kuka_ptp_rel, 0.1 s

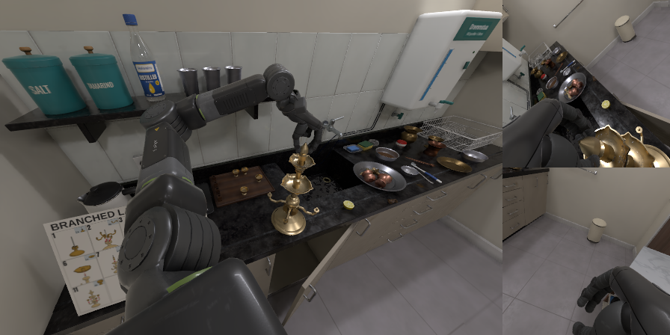R joints 87 123 -99 63 138 -69 -50, 97 -732 221, 9 32 -94, 96 -27 0, 19, tips 15 30 124, 23 64 125, 7 64 125, -10 40 66, -22 39 59. L joints 124 80 -103 108 97 -72 8, 427 368 382, -1 1 -100, -93 36 1, 19, tips 15 -30 124, 24 -65 125, 6 -63 125, -10 -40 61, -21 -39 55. Torso joints 381. Base. Head 57 38. Camera 36 72 666, 43 66 -62, 84 -54 0

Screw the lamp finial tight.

L: PTP_REL {A1 -1.97, A2 -1.40, A3 1.13, A4 -4.35, A5 6.58, A6 -2.13, A7 -12.55}
L: GRIP(4.1)
L: SET_ring({ring_x 0.1, ring_y -0.9, ring_z -1.1})
L: SET_little({little_x -0.6, little_y -0.1, little_z -1.3})
